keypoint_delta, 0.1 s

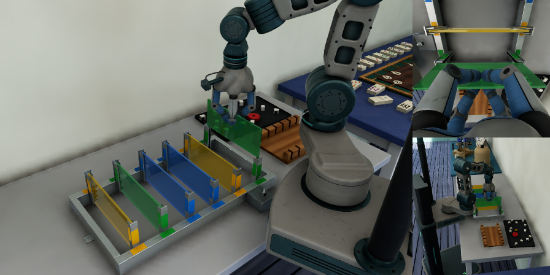R 86 512 908, 3 100 5, 10 -6 99, 5, tips 0 -13 155, 13 0 156, 0 12 156, -12 0 156. Base. Camera 692, 1 54 84, 100 -2 0

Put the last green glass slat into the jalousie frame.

R500514500500500505499501495t500524483i460501465m500459465r539501467 B500500500
